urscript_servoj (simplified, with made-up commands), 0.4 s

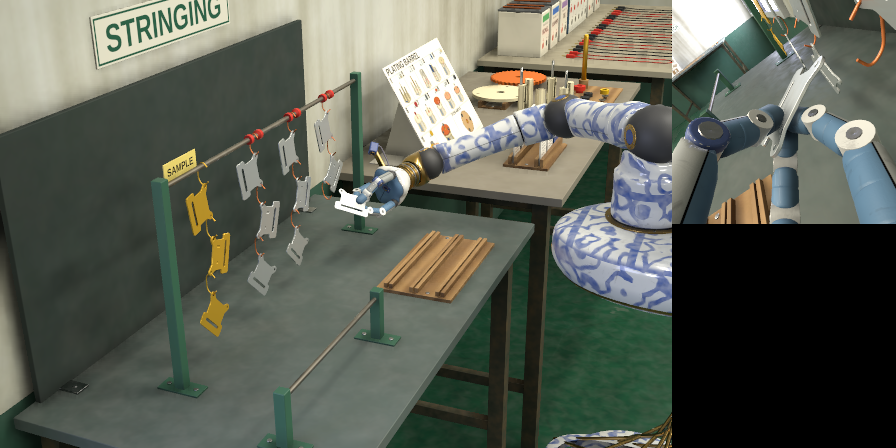R joints 55 97 71 79 9 52 39, 631 87 141, 25 97 -6, 44 -17 -88, 0, tips 0 -8 147, 6 5 146, -6 5 146. Torso joints 510. Base. Camera -129 1777 855, 40 -83 -38, -91 -42 -4
servoj([0.9611, 1.6911, 1.2385, 1.3745, 0.1512, 0.9011, 0.6888])
rq_move(255)
set_thumb([0.000, -0.008, 0.147])
set_index([0.006, 0.005, 0.146])
set_middle([-0.006, 0.005, 0.146])
set_torso([0.510])
set_base([0.000, 0.000, 0.0000])

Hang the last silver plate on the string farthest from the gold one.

servoj([0.9034, 1.7031, 1.2429, 1.2782, 0.1577, 0.9429, 0.6919])
rq_move(251)
set_thumb([-0.001, 0.007, 0.139])
set_index([-0.009, -0.006, 0.136])
set_middle([0.009, -0.006, 0.136])
